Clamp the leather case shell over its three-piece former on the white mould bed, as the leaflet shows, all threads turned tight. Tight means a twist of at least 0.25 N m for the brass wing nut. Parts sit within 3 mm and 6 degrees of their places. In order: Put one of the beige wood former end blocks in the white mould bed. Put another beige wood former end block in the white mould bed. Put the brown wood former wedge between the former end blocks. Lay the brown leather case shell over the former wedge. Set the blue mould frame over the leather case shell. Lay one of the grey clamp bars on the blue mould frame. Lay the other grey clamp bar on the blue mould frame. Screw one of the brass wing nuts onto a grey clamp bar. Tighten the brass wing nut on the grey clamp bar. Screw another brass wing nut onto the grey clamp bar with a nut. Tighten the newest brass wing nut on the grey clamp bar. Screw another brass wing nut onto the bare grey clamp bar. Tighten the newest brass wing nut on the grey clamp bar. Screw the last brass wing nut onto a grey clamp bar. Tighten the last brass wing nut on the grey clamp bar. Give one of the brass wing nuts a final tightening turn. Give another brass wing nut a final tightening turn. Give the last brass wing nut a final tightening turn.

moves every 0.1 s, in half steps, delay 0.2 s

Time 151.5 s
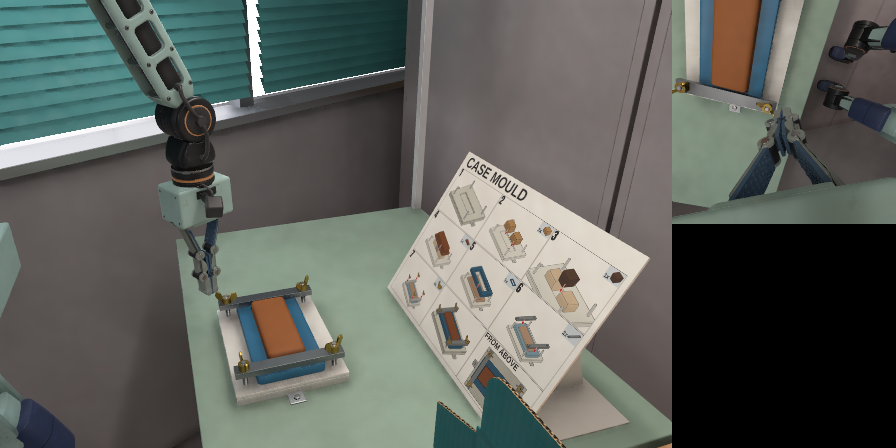C525 R443614448500600500432500427000e411468418

R512500504500476500540
R510500503500470500533
R508500504500472500500
R508500504500476500500
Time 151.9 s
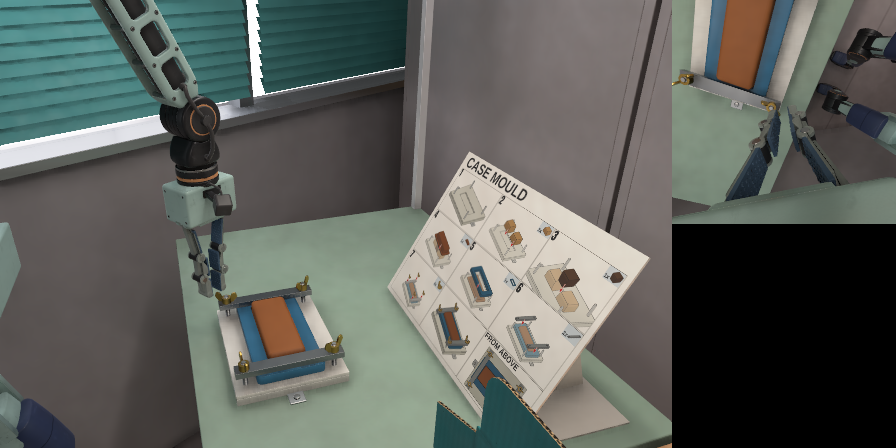C525 R445615449500600500441500420022e412469417

R515500507500484500500
R523502511500492500500
R518512509
R508524504
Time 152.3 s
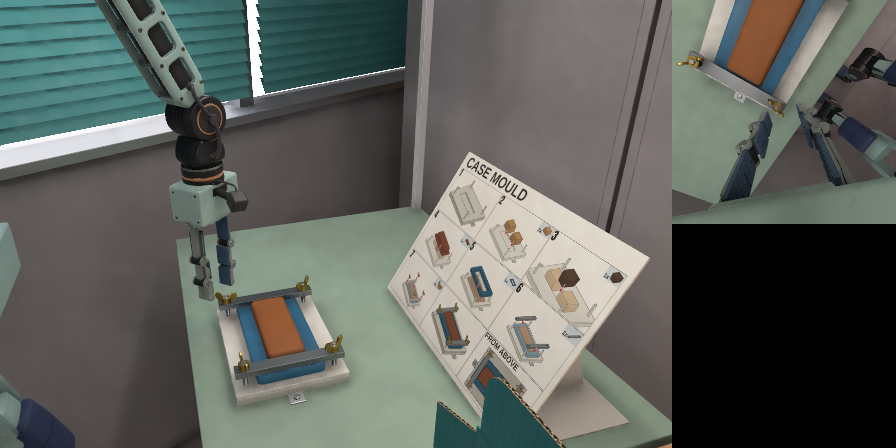C525 R447614450500600500456500410042e414470416

R501526502
R500522500
R500516500
R500510500
